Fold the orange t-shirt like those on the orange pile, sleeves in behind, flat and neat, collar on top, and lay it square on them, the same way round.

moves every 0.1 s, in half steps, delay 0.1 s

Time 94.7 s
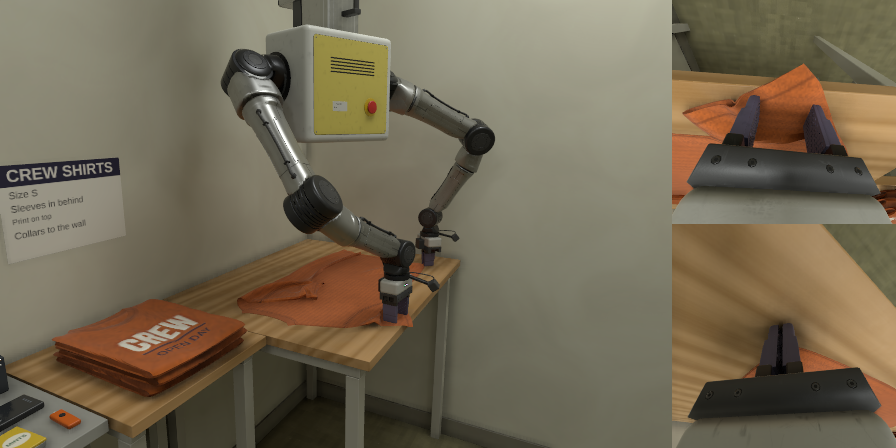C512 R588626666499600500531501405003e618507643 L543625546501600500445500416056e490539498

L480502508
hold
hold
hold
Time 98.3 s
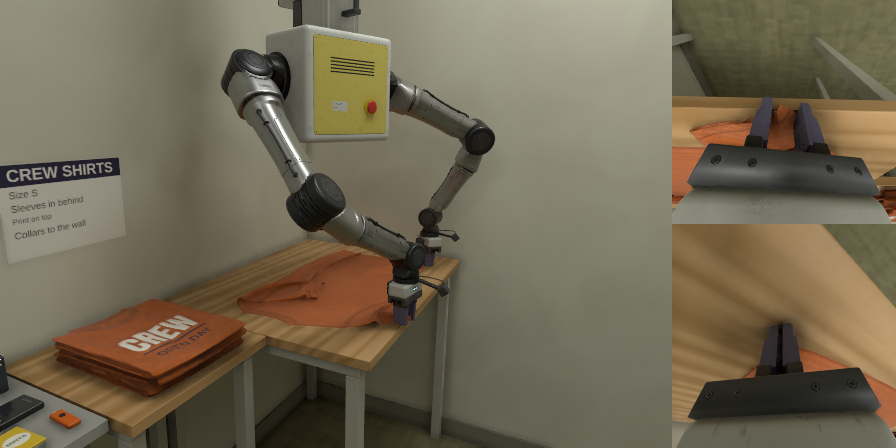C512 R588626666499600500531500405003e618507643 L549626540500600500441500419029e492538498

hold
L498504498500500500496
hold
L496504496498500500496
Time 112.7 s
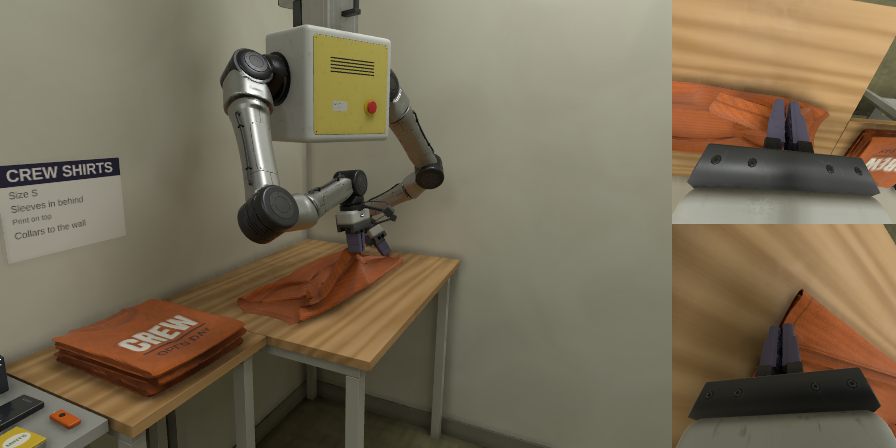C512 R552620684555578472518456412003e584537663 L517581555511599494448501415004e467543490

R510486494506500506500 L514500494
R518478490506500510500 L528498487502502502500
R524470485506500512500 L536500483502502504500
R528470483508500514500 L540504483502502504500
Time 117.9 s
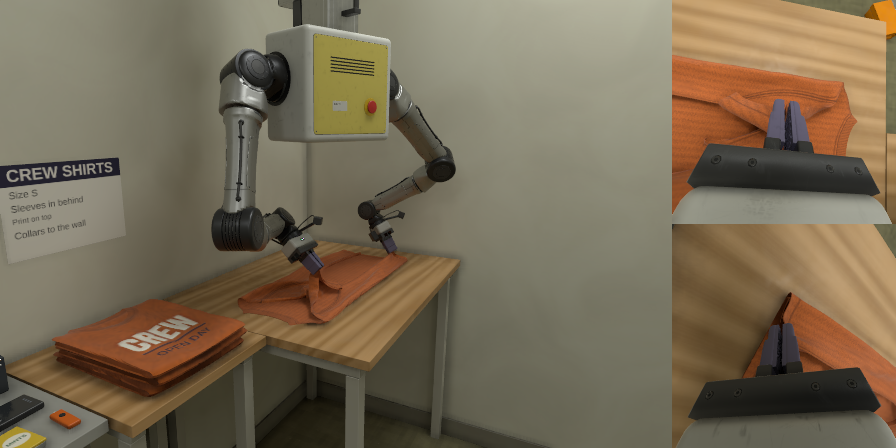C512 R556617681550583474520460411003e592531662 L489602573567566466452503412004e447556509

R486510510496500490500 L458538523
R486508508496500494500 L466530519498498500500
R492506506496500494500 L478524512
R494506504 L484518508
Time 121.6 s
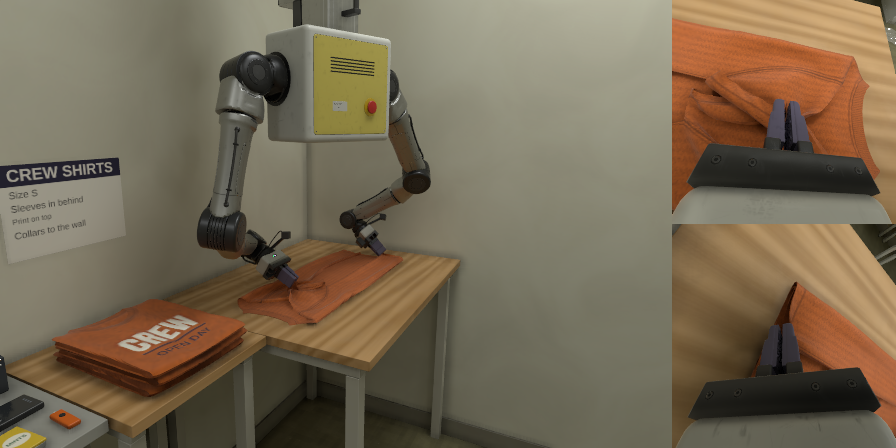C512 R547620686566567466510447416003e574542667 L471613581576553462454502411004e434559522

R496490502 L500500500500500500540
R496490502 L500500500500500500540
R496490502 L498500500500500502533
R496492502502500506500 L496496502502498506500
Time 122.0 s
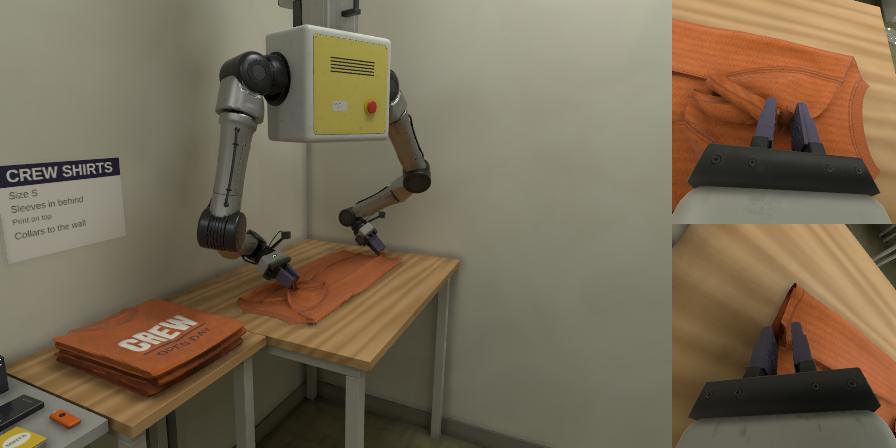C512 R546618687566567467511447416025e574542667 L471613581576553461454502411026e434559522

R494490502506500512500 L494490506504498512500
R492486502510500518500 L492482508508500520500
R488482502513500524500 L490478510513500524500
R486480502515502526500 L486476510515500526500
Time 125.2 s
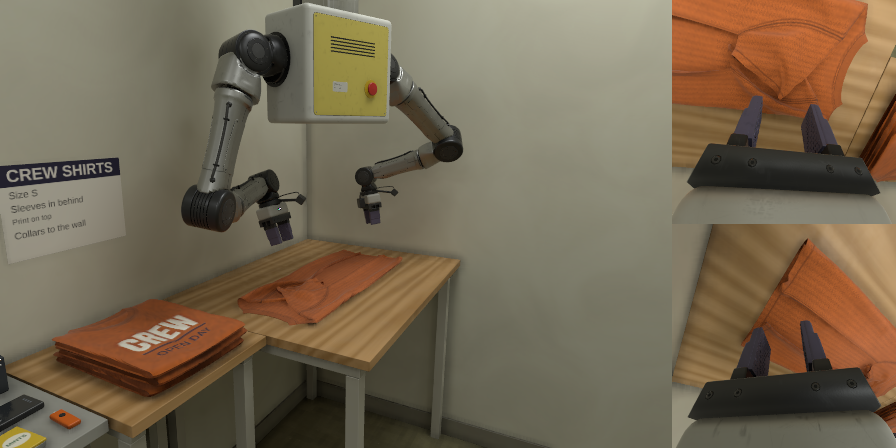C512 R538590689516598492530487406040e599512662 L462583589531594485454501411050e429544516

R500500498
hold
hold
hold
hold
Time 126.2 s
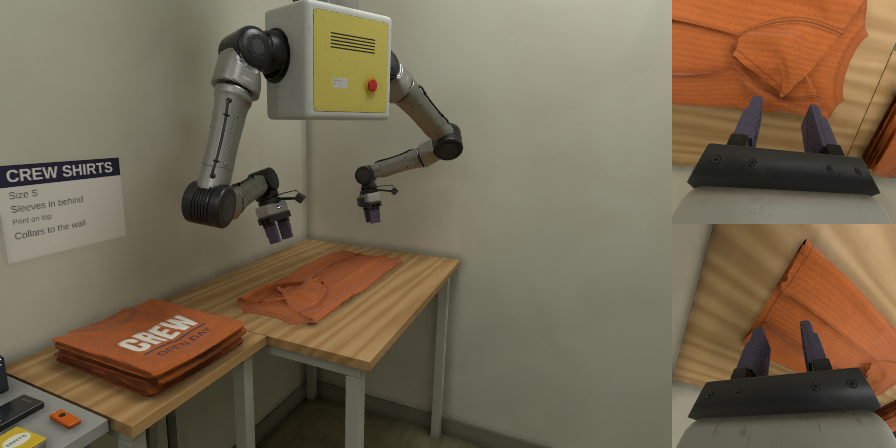C512 R538590689516598492530487406040e599511661 L462583589530594485449503414050e429543516

L494500506510520498500e508500498
L492500506512522498500e510502496
L492498508514526498500e512502496
L490498508516530498500e514500496
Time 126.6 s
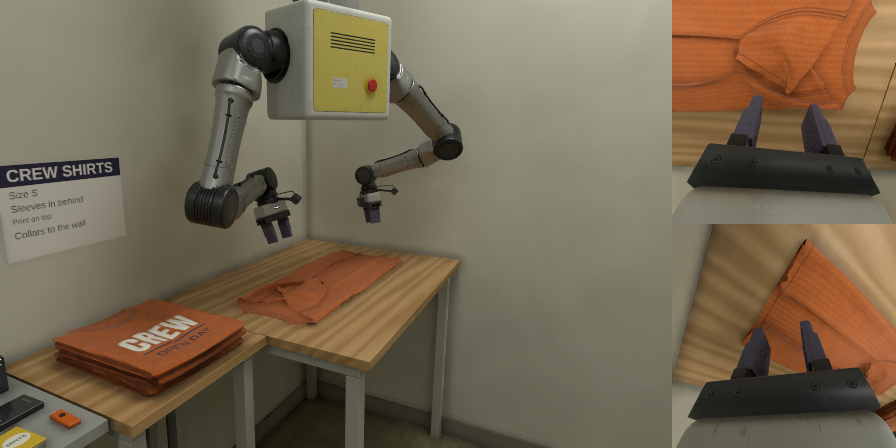C512 R538590689516598492530487406040e599511661 L460583590530595488437510423050e431543516

L490498510516534498500e514500496
L488500508516536500500e514502496
L486500508518538500500e516502496
L484500508520542500500e518502494
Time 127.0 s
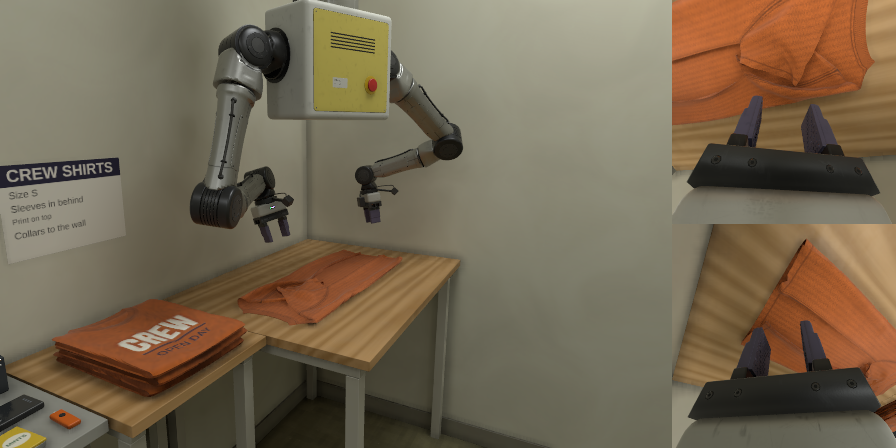C512 R538590689516598492530487406040e599511661 L458583592528596492420519443050e434543515

L484500508520544500500e520500494
L482500506520546502500e520500494
L480500504518548504500e520500494
L478500504518550504500e520500494
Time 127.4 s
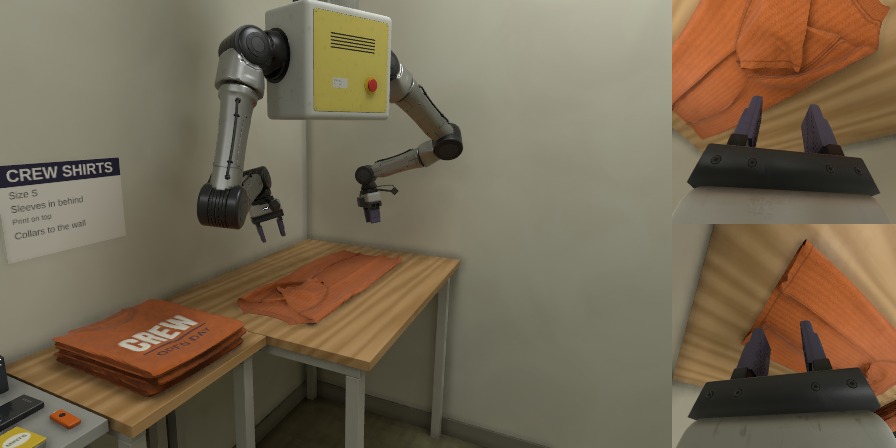C512 R538590689516598492530487406040e599511661 L454583594526596497407525474050e437543514

L480500502518552504500e522500494
L478502502518552506500e522500492
L476502501518554508500e524498491
L476502499518556508500e524498491
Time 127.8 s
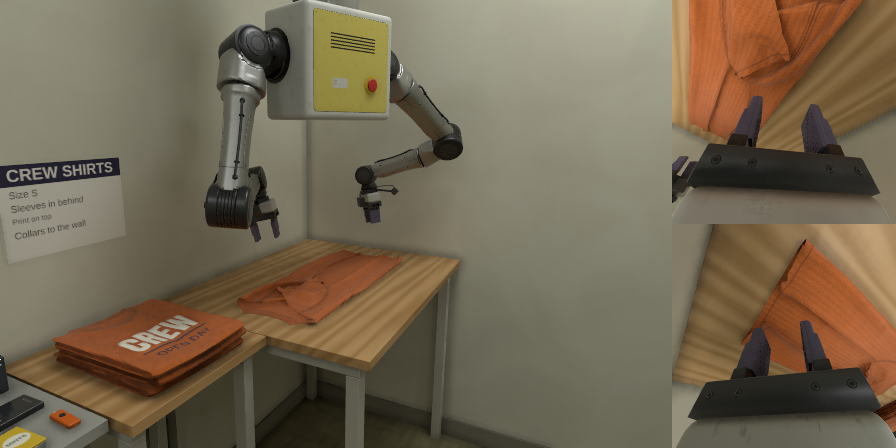C512 R538590689516598492530487406040e599511661 L450583594522597501403522513050e442543512

L476502497516556508500e524498491
L474504493514556508500e524498491
L474502493512556510500e522498492
L474502491512554510500e522498492
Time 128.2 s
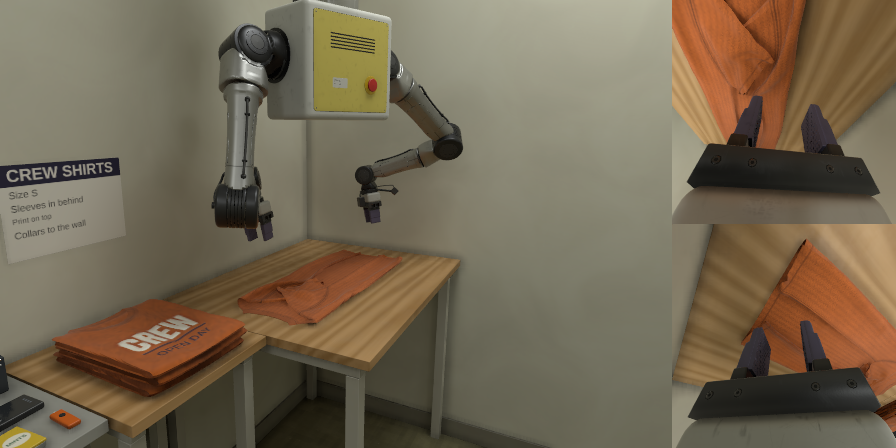C512 R538590689516598492530487406040e599511661 L444583593518598504416513553050e447543511

L476502489510554510500e524496491
L476504487508554510500e524496493
L476504487506552510500e522496494
L476504487506552508500e520496494
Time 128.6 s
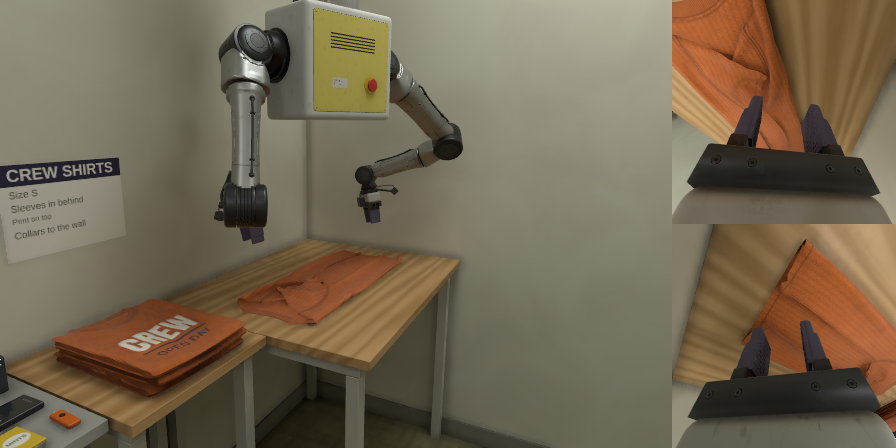C512 R538590689516598492530487406040e599511661 L439584590512599504442504581050e451542509

L476502485504550508500e520496494
L478504482504548508500e520496494
L480504482502546510500e520496494
L480504482502544508500e518496494
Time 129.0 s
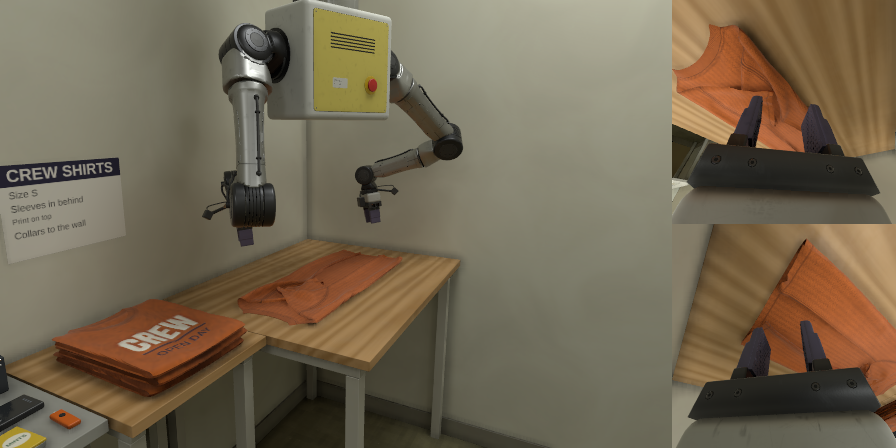C512 R538590689516598492530487406040e599511661 L434585587507600504478498598050e456541507

L482502482500540508500e516496494
L482502482500536506500e514496496
L486502484498534506500e514496496
L488502484498532506500e514496496
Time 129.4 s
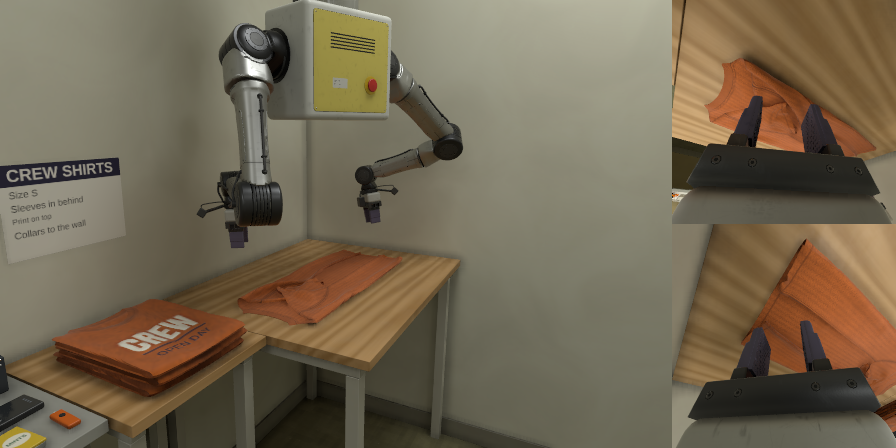C512 R538590689516598492530487406040e599511661 L430585583504600502502497600050e459540506

L488502486498528504500e512496496
L490502488500524502500e510498496
L490502490500520502500e508498498
L494500490498516504500e508498498
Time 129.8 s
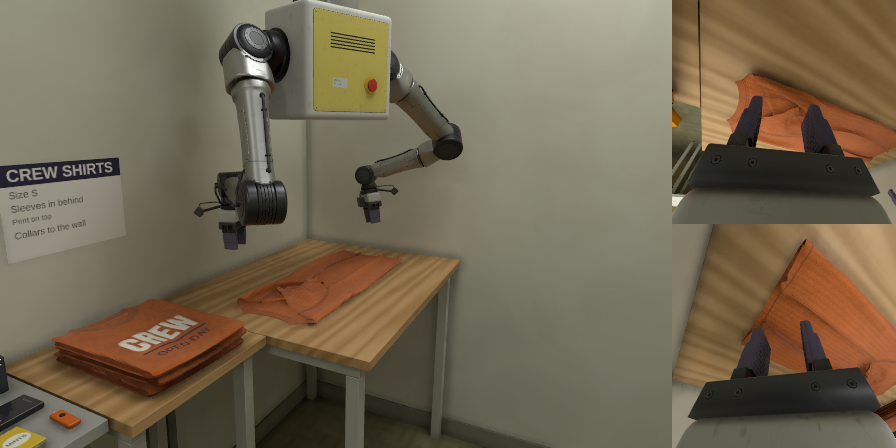C512 R538590689516598492530487406040e599511661 L428586581502600501522499598050e461540506

L496500492498512502500e506498498
L496500496500508502500e504498498
L496500498
hold
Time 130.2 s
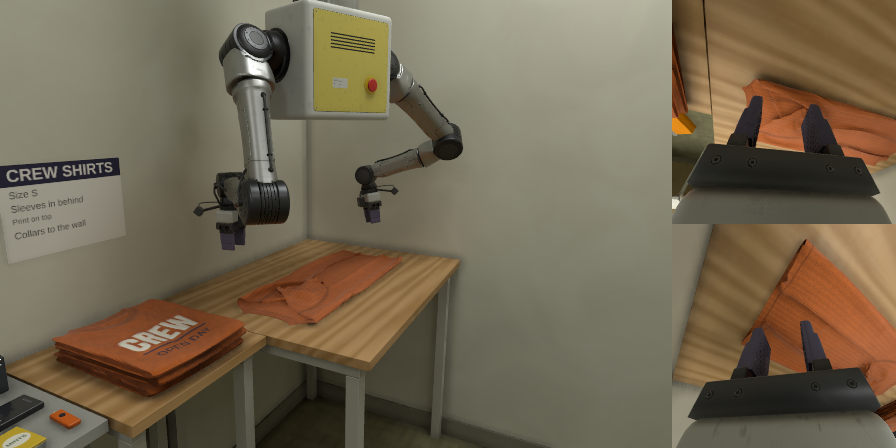C512 R538590689516598492530487406040e599511661 L427586579500600500530500595050e462539505

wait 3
R498500500 B500501499
R496500502 B500501498
R494500502 B500500497
R494500502500498500500 B500500496
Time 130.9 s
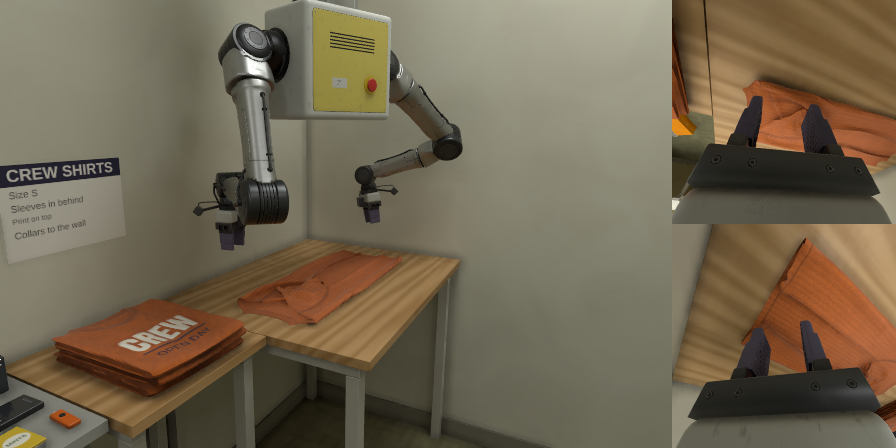C512 R537590688516598492530487405040e598512661 L427586579500600500530500595050e462539505

R492500504 B500500494
R488500504500496500500 B500500493
R488500502 B500500493
R486500504500496500500 B500500492
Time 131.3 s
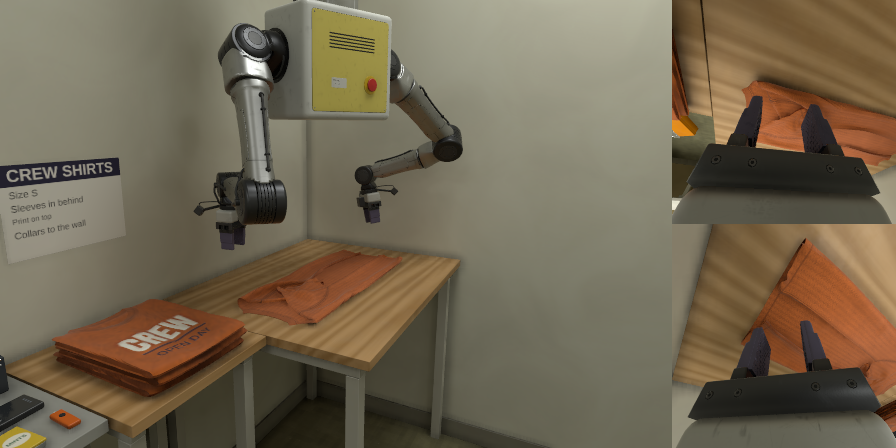C512 R538590688516598492530487406040e598513660 L427586580500600500532500595050e461539506

R484500504500496500500 B500500491
R484500506500496500500 B500500489
R482500508500496500500 B500500488
R480500508500494500500 B500500488
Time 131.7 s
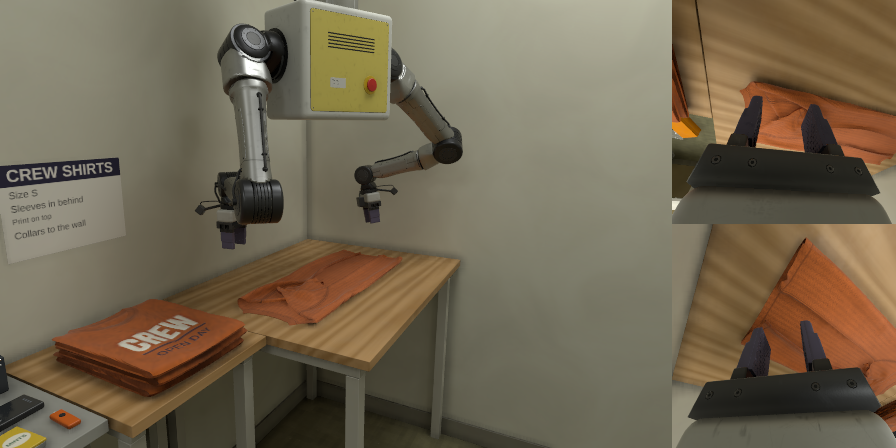C512 R537590689516598492530487405040e598514659 L427586582500600500534500594050e459539507

R478500506500494500500 B500500487
R478500508500494500500 B500500486
R476500509500494500500 B500500485
R474500509500494500500 B500500484
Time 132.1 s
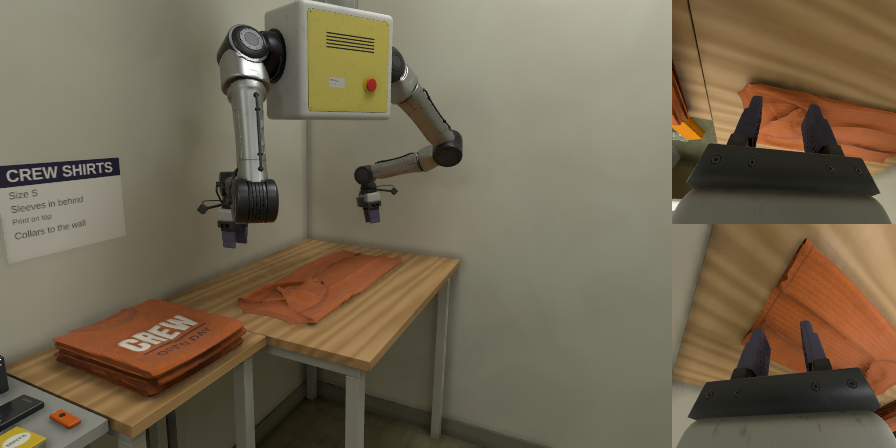C512 R537590689516598492531487406040e598517656 L427586585500600500538500592050e456539508

R472500509500494500500 B500500483
R472500511500494500500 B500500482
R470500511500492502500 B500500482
R470500511500492500500 B500500481
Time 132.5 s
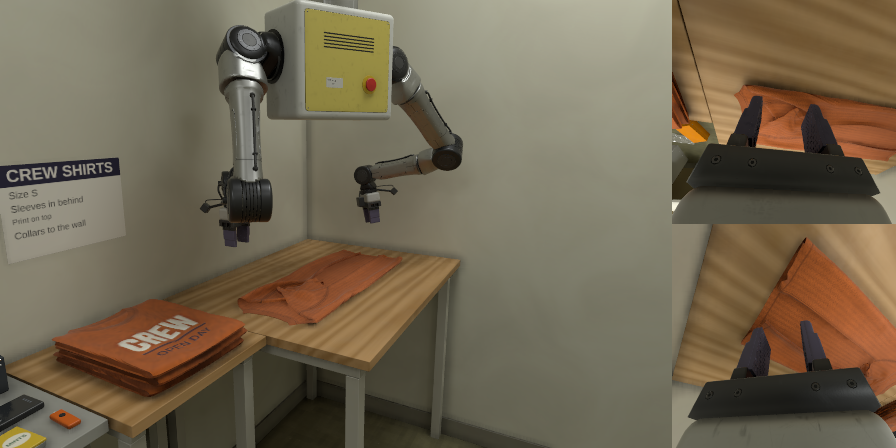C512 R537590689516598492530487405040e598520654 L428586589500600500543500590050e453539510

R470500511500492500500 B500500480
R466500513500492500500 B500500479
R466500511500492500500 B500500479
R464500511500490500500 B500500478
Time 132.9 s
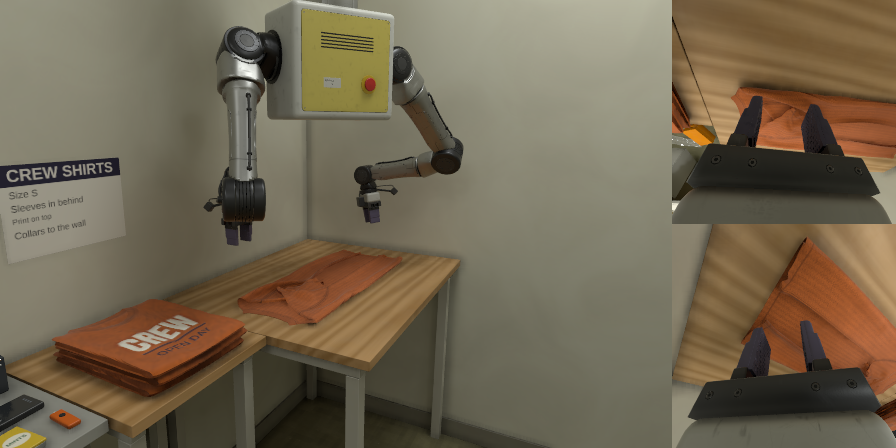C512 R537590689516598492530487406040e597523650 L429586593500600500548500588050e449539513

R464500513500490500500 B500500478
R462500513500490500500 B500500477
R462500513502492500500 B500500476
R462500513500492500500 B500500476
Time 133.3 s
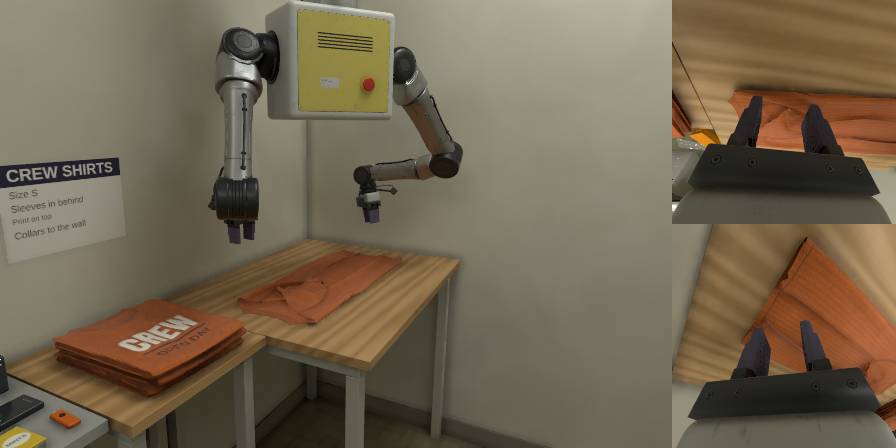C512 R537590689516598492530488406040e595526646 L430586598500600500554500584050e444539517

R462500513500490500500 B500500476
R460500515500490500500 L500500500 B500500475
R460500513500490500500 B500500475
R460500515500490500500 B500500475
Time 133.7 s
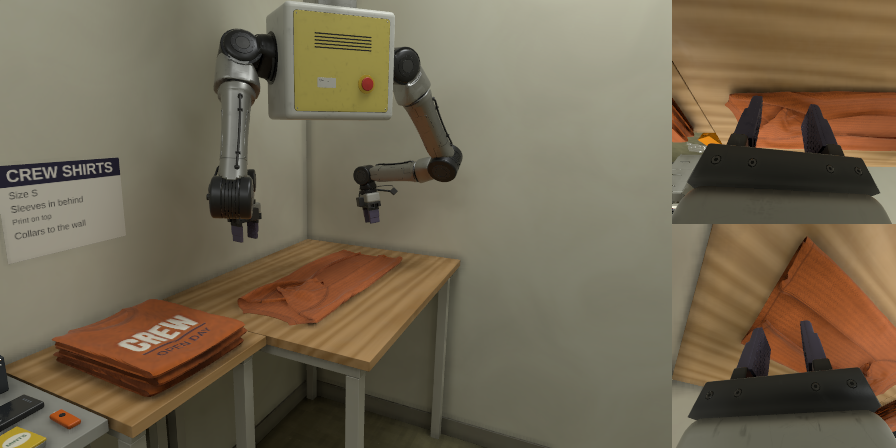C512 R537590689516598492530487406040e594528644 L432586602500600500559500580050e441539520

R458500515500490500500 B500500475
R458500515500488500500 B500500474
R458500513500488500500 B500500474
R458500513500490500500 B500500474
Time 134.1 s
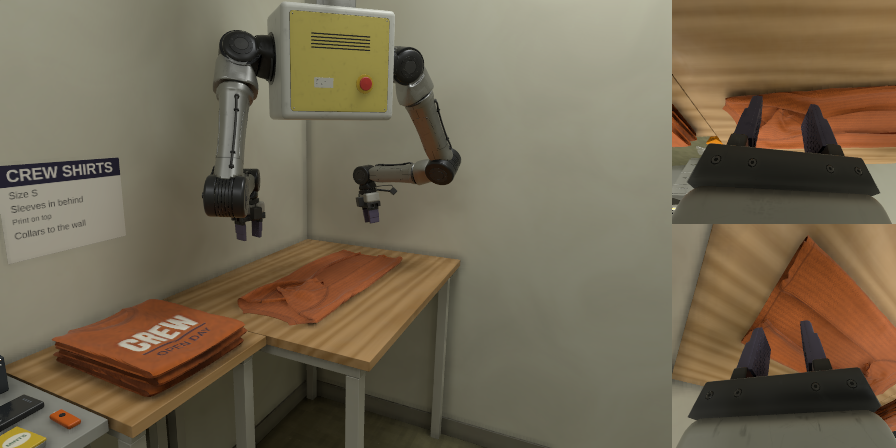C512 R537590689516598492531487406040e591531640 L434586607500600500566500575050e436539525

R458500513500490500500 B500500474
R458500515500490500500 B500500474
R458500515500490500500 B500500473
R458500515500490500500 B500500473
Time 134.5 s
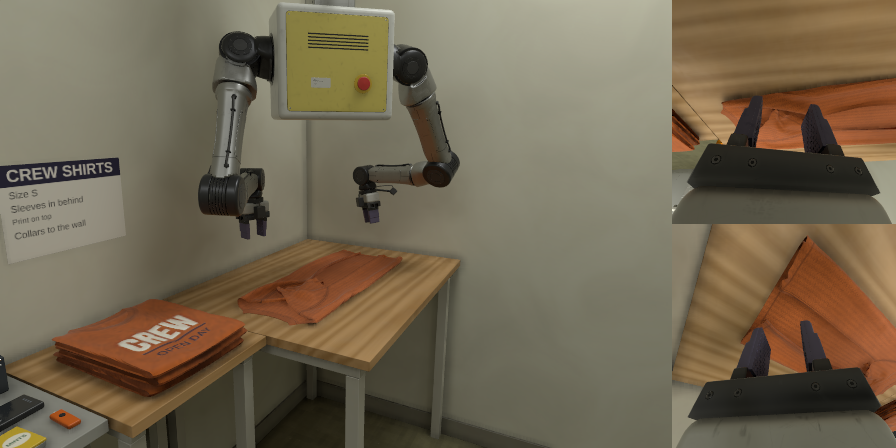C512 R537590689516598492531487406040e589532638 L437586612500600500571500571050e434539529

R458500513500490500500 B500500474
R458500513500488500500 B500500474
R458500515500488500500 B500500475
R460500515502490500500 B500500475
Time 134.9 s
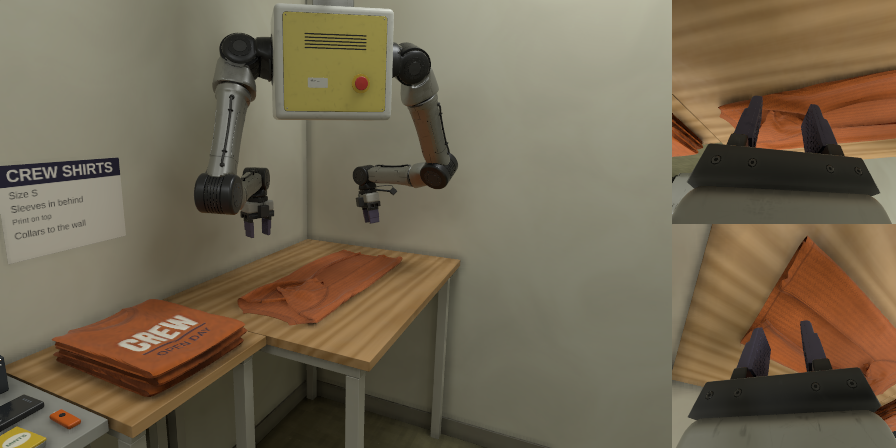C512 R537590689516598492531487406040e587533636 L439586616500600500576500565050e430539534

R460500513502490500500 B500500475
R460500513500490502500 B500500475
R460500513500490500500 B500500475
R460500513500490500500 B500500476
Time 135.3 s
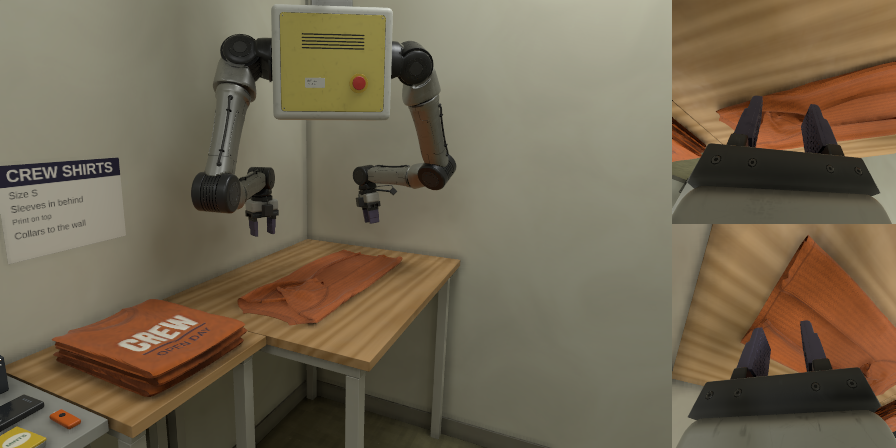C512 R537590689516598492531488406040e585534633 L443586620500600500581500559050e427539539

R462500513500490500500 B500500476
R462498513500492500500 B500500477
R464500513500492500500 B500500477
R464500513500490500500 B500500478
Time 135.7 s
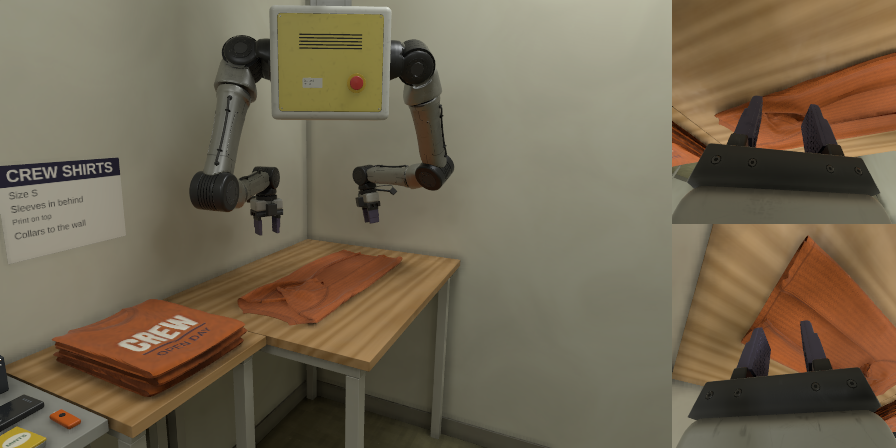C512 R537590689516598492531488406040e583534631 L446586624500600500585500553050e425539544

R466500511500490500500 B500500478
R466500511500492500500 B500500479
R468500511500492500500 B500500479
R468500511500492500500 B500500480
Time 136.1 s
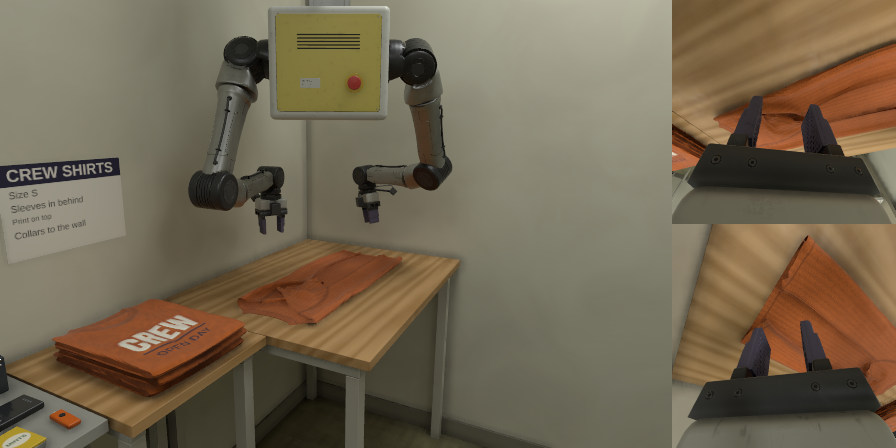C512 R537590689516598492531488406040e581534630 L449586627500600500588500548050e423539549

R470500511500492500500 B500500481
R472500511500494500500 B500500482
R472498511500494500500 B500500483
R472500509500492500500 B500500484
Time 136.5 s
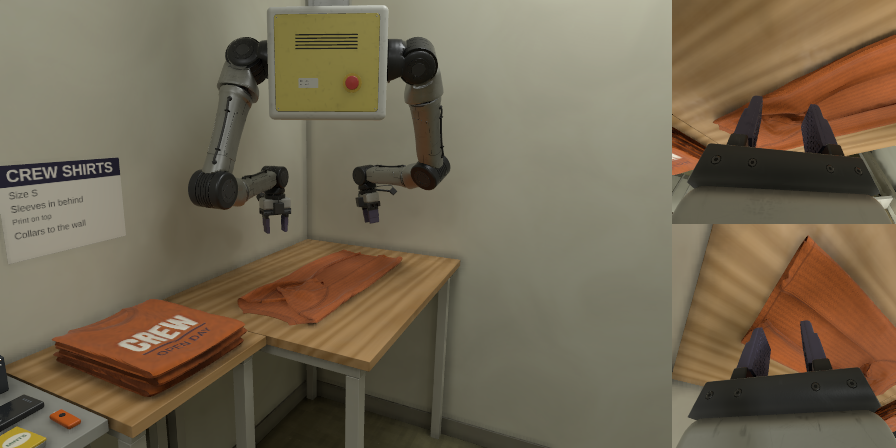C512 R537590689516598492531487406040e578533628 L452586630500600500591500543050e421539554

R474500509 B500500484
R476500509500494500500 B500500485
R478500508500494500500 B500500486
R480500506500494500500 B500500487
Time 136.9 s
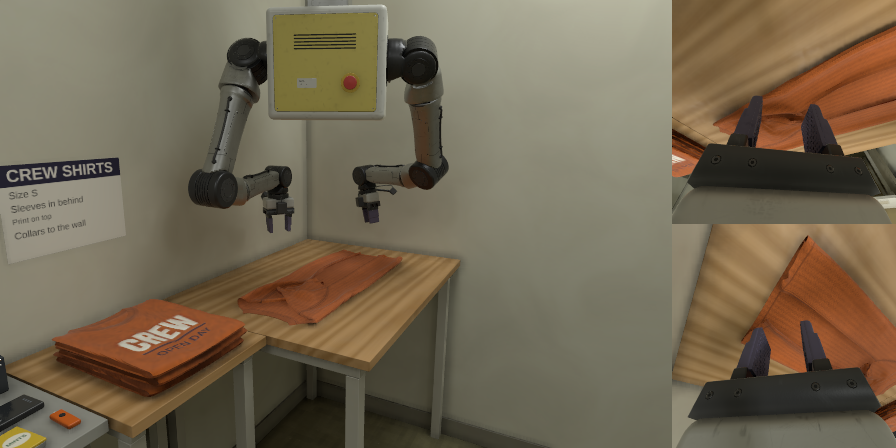C512 R536590689516598492531487406040e576533627 L455586632500600500592500538050e420539557

R480500506500496500500 B500500488
R484500506500496500500 B500500489
R484500506500496502500 B500500490
R486500504500496500500 B500500491
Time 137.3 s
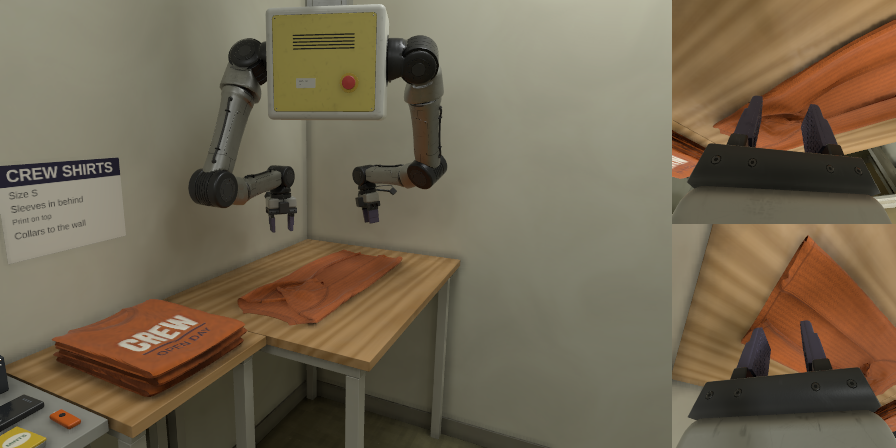C512 R537590689516598492531487406040e575532626 L456586633500600500593500536050e420539559

R488500504500496500500 B500500492
R488500504 B500500493
R490500504500498500500 B500500494
R492500502 B500500495
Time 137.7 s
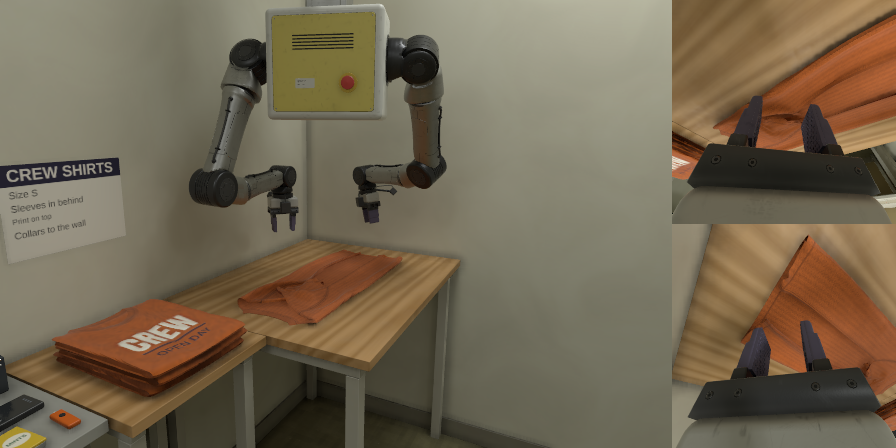C512 R537590689516598492531487406040e575532626 L458586634500600500594500534050e420539561

R494500502500498500500 B500500496
R496500500 B500500497
R496500500
R504500498
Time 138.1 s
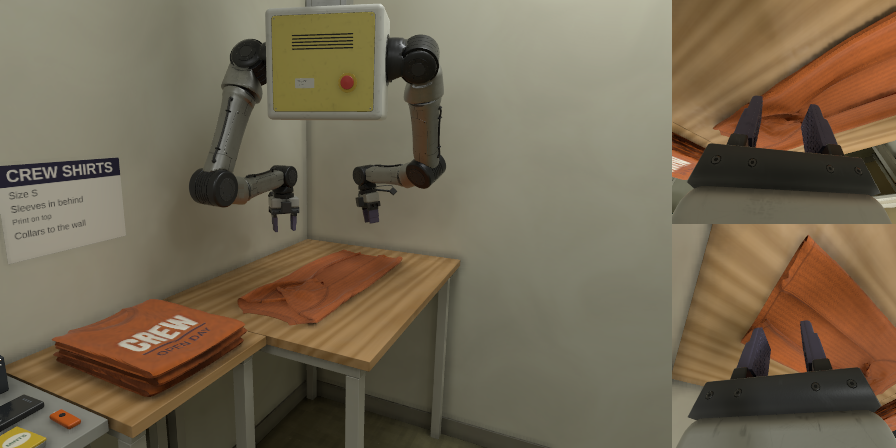C512 R537590689516598492531487406040e574532626 L458586635500600500595500533050e419539562

R508500494500502500500 B501500500
R506500492 B503499500
R496500490 B505498500
R494498488 B508498500
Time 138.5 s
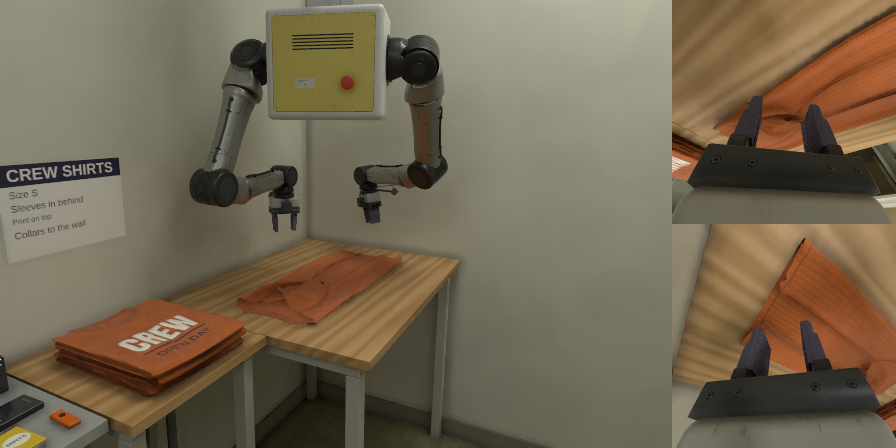C512 R538590688516598492530487406040e575532625 L459586635500600500595500533050e420539563

R492500484 B509498500
R490500482 B511497500
R489500476e496512480 B512496500
R487500474e498514478 B514496500
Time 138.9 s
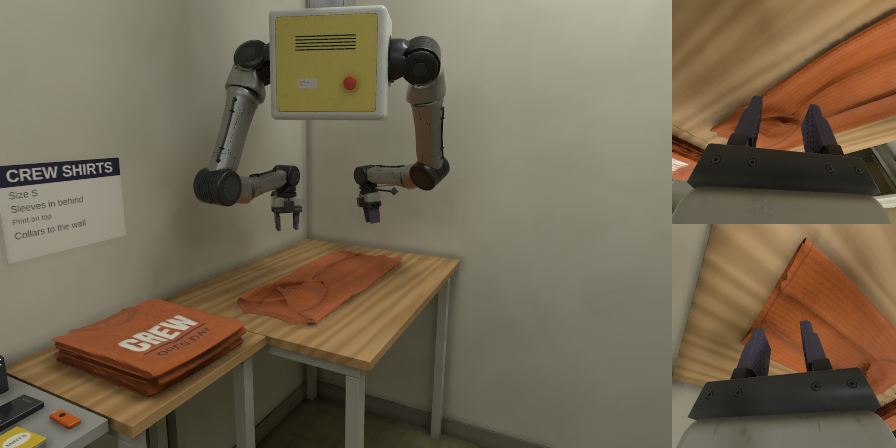C512 R538590688516598492530487406040e577533626 L460586639500600500595500533050e421539566

R485500474 B515496500
R483500474 B515496500
R485500472 B515496500
R485502470500500500500 B516496500
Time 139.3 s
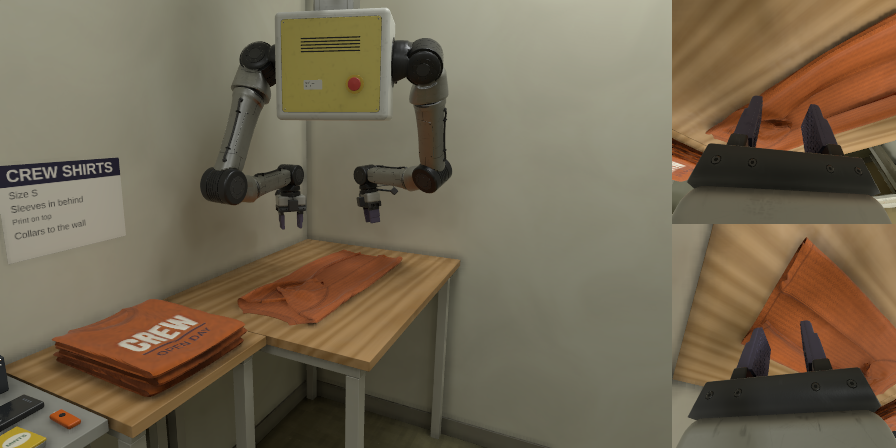C512 R538590689516598492530487405040e581536628 L464586646500600500595500533050e425539573

R483502470 B516495500
R487500474 B515495500
R489500472 B514496500
R485500474 B513497500
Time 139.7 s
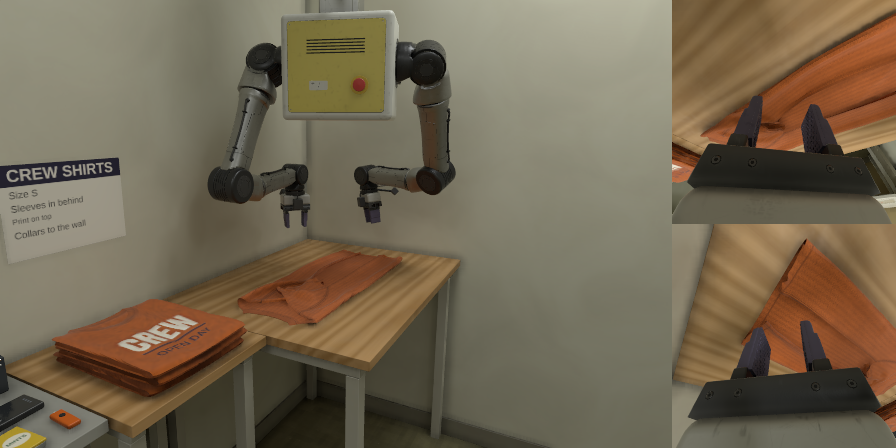C512 R538590689516598492530488405040e583538630 L467586651500600500595500533050e427539578

R486500478 B512497500
R490500480 B511497500
R492500482 B509497500
R492500486 B507498500
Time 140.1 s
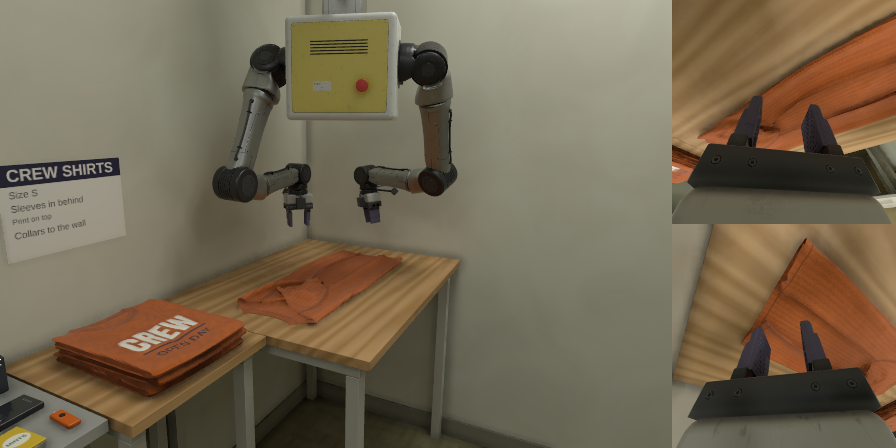C512 R538590689516598492530488405040e586539632 L469586655500600500595500533050e430539583

R494500492 B505499500
R496500496 B503499500
hold
hold
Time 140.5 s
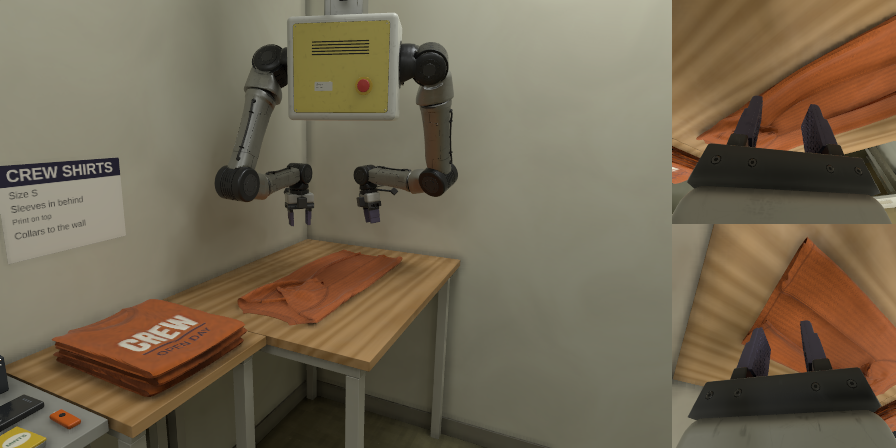C512 R538590689516598492530488405040e586540633 L470586657500600500595500533050e431539585

hold
hold
hold
R510504496500500500518 L514504518500500500508
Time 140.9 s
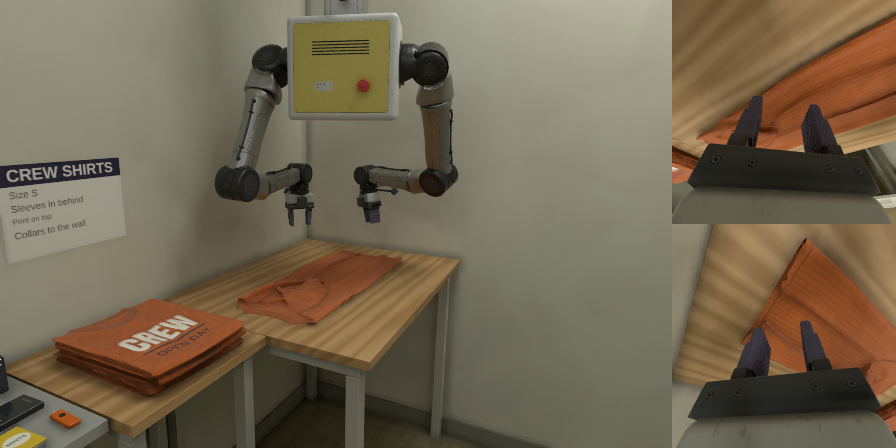C512 R538590689516598492530488405040e587540633 L470586657500600500595500533050e431539585

R518508492502500502500 L529510539
R534516487502500504500 L551518565e547532565
R544520483502500506500 L564524581e562534581
R546524481502500506500 L570528587e566532589
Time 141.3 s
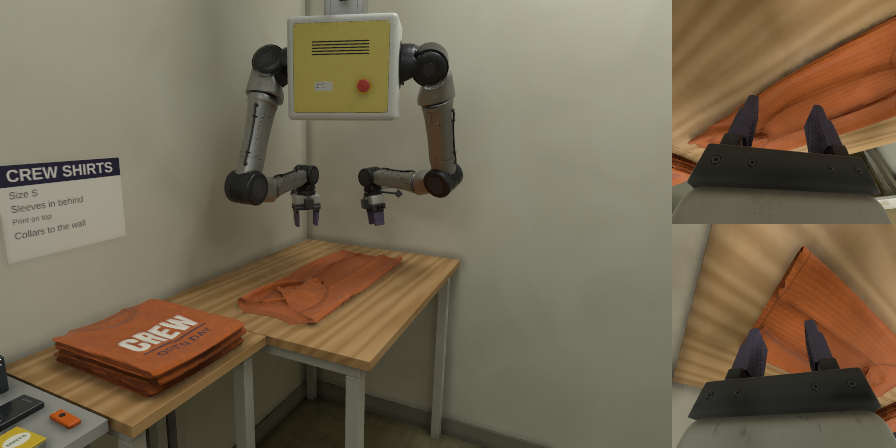C512 R542592687514599493530489405053e590540630 L477588667500600500595500533058e436543592

R544526481504500504500 L566530585e562524587
R540528481502500504500 L560530579500502500500e556516581
R538528483502500506500 L556532573e552508575
R536530485504500506500 L554532569e550504571
